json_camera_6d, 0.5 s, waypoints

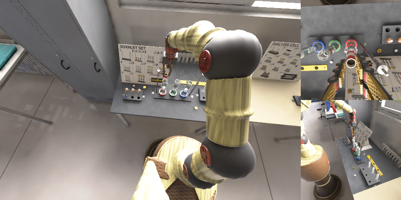R 120 -196 850, 0 42 91, -99 -9 4, 23. Base. Camera 1736, 0 -41 -91
{"arm": {"position": [0.120, -0.196, 0.850], "rotation": [-0.103, 0.904, -0.415, -0.995, -0.094, 0.043], "gripper": 0.023}, "base": [0.000, 0.000, 0.000]}

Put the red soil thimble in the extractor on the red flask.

{"arm": {"position": [0.117, -0.191, 0.859], "rotation": [-0.103, 0.906, -0.411, -0.995, -0.095, 0.041], "gripper": 0.020}, "base": [0.000, 0.000, 0.000]}
